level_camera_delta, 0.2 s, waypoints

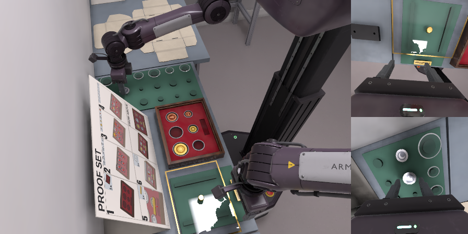R -215 777 713, 0 100 0, -2 0 100, 50. L 174 723 234, 0 100 0, -23 0 97, 81. Base. Camera 822, -1 81 58, 100 1 0

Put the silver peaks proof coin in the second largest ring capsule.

R499510500 L500500500500500500500 B500500500
